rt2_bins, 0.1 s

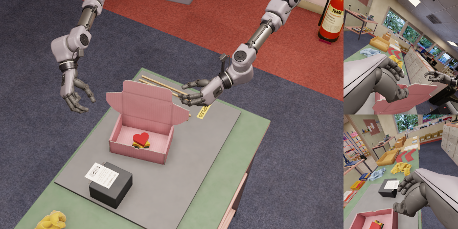R 302 -174 235, 12 76 -64, 95 -27 -14, 30, tips 15 24 124, 22 69 125, 5 69 125, -11 40 66, -27 38 59. L 190 146 288, 1 -93 -38, -100 -1 0, 30, tips 15 -24 124, 22 -69 125, 5 -68 125, -11 -40 66, -27 -37 59. Base. Camera 1353 326 1595, -62 -12 -77, -25 97 6

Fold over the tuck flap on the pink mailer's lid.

0 112 137 135 139 122 138 175 128 128 128 128 128 128 128 128 128 128 128 128 128 128 128 128 128 128 128 128 128 178 128 128 128 128 128 128 128 128 128 128 128 128 128 128 128 128 128 128
